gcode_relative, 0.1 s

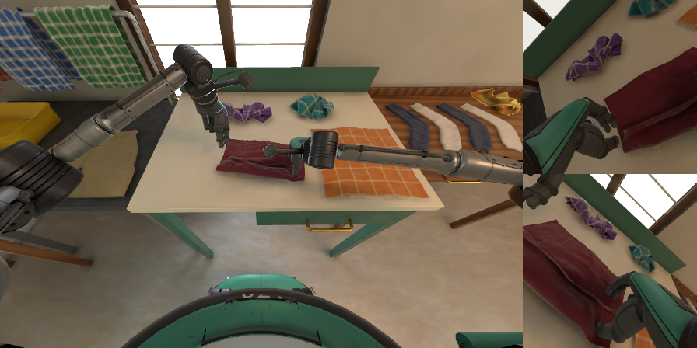R 475 -104 867, 6 0 -100, 100 0 6, 50, tips 15 12 124, 23 77 125, 6 77 125, -10 40 66, -22 39 59. L 512 120 930, -42 0 -91, -91 0 42, 12, tips 15 -34 124, 24 -61 126, 6 -60 126, -10 -41 66, -21 -39 60. Base. Head 0 48. Camera 124 0 1303, 58 0 -81, 0 -100 0

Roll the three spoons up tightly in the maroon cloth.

T1 G91 G1 X-0.4 Y-0.6 Z0.7 A0.0 B0.0 C0.0 S50.6
T1 M100 (thumb) -1.0 3.1 -0.2
T2 G91 G1 X0.0 Y0.0 Z0.0 A0.0 B0.0 C0.0 S12.6
